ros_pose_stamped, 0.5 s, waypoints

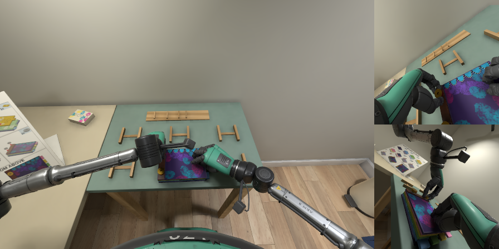R 361 -33 36, 36 55 -75, 38 65 66, 0, tips 14 50 121, 23 52 126, 3 53 127, -13 47 122, -27 49 109. L 392 92 46, 0 0 -100, -99 -16 0, 14, tips 16 -30 124, 24 -61 125, 5 -59 125, -10 -42 57, -22 -41 52. Base. Head 0 48. Camera 96 -1 565, 64 0 -77, 0 -100 0
right_pose: {position: {x: 0.3606, y: -0.0330, z: 0.0364}, orientation: {x: 0.252, y: 0.902, z: 0.335, w: 0.104}}
right_gripper: {position: 0.0000}
right_thumb: {thumb_x: 0.0137, thumb_y: 0.0496, thumb_z: 0.1211}
right_index: {index_x: 0.0226, index_y: 0.0525, index_z: 0.1263}
right_middle: {middle_x: 0.0032, middle_y: 0.0531, middle_z: 0.1267}
right_ring: {ring_x: -0.0127, ring_y: 0.0469, ring_z: 0.1216}
right_little: {little_x: -0.0274, little_y: 0.0489, little_z: 0.1093}
left_pose: {position: {x: 0.3924, y: 0.0923, z: 0.0457}, orientation: {x: -0.763, y: 0.646, z: 0.000, w: 0.001}}
left_gripper: {position: 0.0143}
left_thumb: {thumb_x: 0.0158, thumb_y: -0.0302, thumb_z: 0.1240}
left_index: {index_x: 0.0236, index_y: -0.0606, index_z: 0.1252}
left_middle: {middle_x: 0.0049, middle_y: -0.0585, middle_z: 0.1246}
left_ring: {ring_x: -0.0097, ring_y: -0.0415, ring_z: 0.0569}
left_little: {little_x: -0.0216, little_y: -0.0410, little_z: 0.0520}
base: {forward: 0.0000, left: 0.0000, turn_left: 0.000}
head: {pan: -0.002, tilt: 0.834}

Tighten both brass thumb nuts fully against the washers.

right_pose: {position: {x: 0.3594, y: -0.0334, z: 0.0249}, orientation: {x: 0.254, y: 0.905, z: 0.327, w: 0.097}}
right_thumb: {thumb_x: 0.0159, thumb_y: 0.0481, thumb_z: 0.1224}
right_index: {index_x: 0.0209, index_y: 0.0442, index_z: 0.1235}
right_middle: {middle_x: 0.0048, middle_y: 0.0468, middle_z: 0.1234}
right_little: {little_x: -0.0274, little_y: 0.0488, little_z: 0.1093}
left_pose: {position: {x: 0.3944, y: 0.0923, z: 0.0437}, orientation: {x: -0.563, y: 0.826, z: 0.002, w: -0.001}}
left_gripper: {position: 0.0000}
left_thumb: {thumb_x: 0.0155, thumb_y: -0.0610, thumb_z: 0.1111}
left_index: {index_x: 0.0209, index_y: -0.0449, index_z: 0.1193}
left_middle: {middle_x: 0.0058, middle_y: -0.0464, middle_z: 0.1194}
left_ring: {ring_x: -0.0102, ring_y: -0.0429, ring_z: 0.0557}
left_little: {little_x: -0.0213, little_y: -0.0411, little_z: 0.0519}
base: {forward: 0.0000, left: -0.0002, turn_left: 0.000}
head: {pan: -0.005, tilt: 0.833}
